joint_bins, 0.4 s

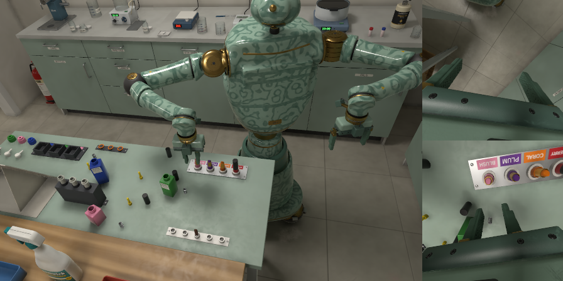R joints 39 87 -39 131 117 -105 91, 336 -380 106, 0 -1 -100, 27 96 -1, 35. L joints 97 51 -91 124 123 -108 107, 399 198 132, 0 0 -100, 0 100 0, 110. Torso joints 323. Base. Camera 1125 -323 952, -72 2 -69, 12 99 -9

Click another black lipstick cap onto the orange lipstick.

113 159 107 98 112 190 30 81 128 128 128 128 128 128 128 255 128 128 128 128
